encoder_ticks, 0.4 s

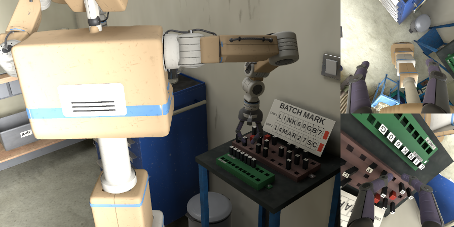R joints 75 79 -111 105 -54 -9 33, 252 -481 87, 1 6 -100, 19 98 6, 17, tips 0 -17 146, 0 16 147. L joints 126 3 -110 84 -76 37 -102, 398 99 388, 0 0 -100, 0 -100 0, 126, tips 0 75 146, 0 -74 147. Torso joints 705. Base. Camera -1058 -343 859, 89 11 -44, 9 -99 -8
2904,2950,784,3238,1434,1951,2427,17,0,-17,146,0,16,147,3478,2087,792,3002,1179,2471,892,126,0,75,146,0,-74,147,705,0,0,2048

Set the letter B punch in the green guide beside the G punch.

2882,2878,846,3144,1433,1982,2766,17,0,-17,146,0,16,147,3479,2087,793,3003,1179,2471,893,126,0,75,146,0,-74,147,705,0,0,2048
